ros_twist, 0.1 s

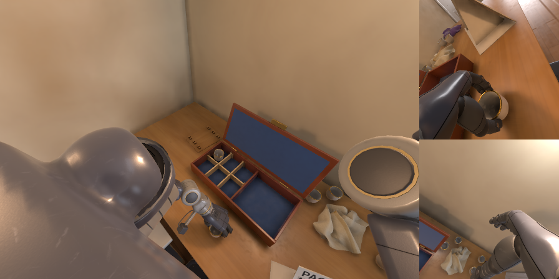R 558 -80 1441, 0 0 -100, 100 0 0, 96, tips 15 -12 123, 21 106 124, 4 106 125, -13 107 122, -28 104 102. L 236 167 828, 0 0 -100, -35 94 0, 50, tips 15 -12 124, 24 -77 125, 6 -77 125, -10 -40 60, -21 -40 54. Base. Head 45 47. Camera 89 58 1560, 48 48 -74, 71 -70 0

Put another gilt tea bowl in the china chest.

right_twist: {linear: {x: 0.000, y: 0.000, z: 0.000}, angular: {x: 0.00, y: 0.00, z: 0.00}}
right_gripper: {position: 0.096}
right_thumb: {thumb_x: 0.000, thumb_y: 0.000, thumb_z: 0.000}
right_index: {index_x: 0.000, index_y: 0.000, index_z: 0.000}
right_middle: {middle_x: 0.000, middle_y: 0.000, middle_z: 0.000}
right_ring: {ring_x: 0.000, ring_y: 0.000, ring_z: 0.000}
right_little: {little_x: 0.000, little_y: 0.000, little_z: 0.000}
left_twist: {linear: {x: 0.000, y: 0.000, z: 0.029}, angular: {x: 0.00, y: 0.00, z: 0.00}}
left_gripper: {position: 0.035}
left_thumb: {thumb_x: 0.000, thumb_y: 0.000, thumb_z: 0.000}
left_index: {index_x: 0.000, index_y: 0.000, index_z: 0.000}
left_middle: {middle_x: 0.000, middle_y: 0.000, middle_z: 0.000}
left_ring: {ring_x: 0.001, ring_y: -0.009, ring_z: -0.024}
left_little: {little_x: -0.003, little_y: -0.008, little_z: -0.010}
cmd_vel: {linear: {x: 0.000, y: 0.000}, angular: {z: 0.00}}
head: {pan: 0.00, tilt: 0.00}
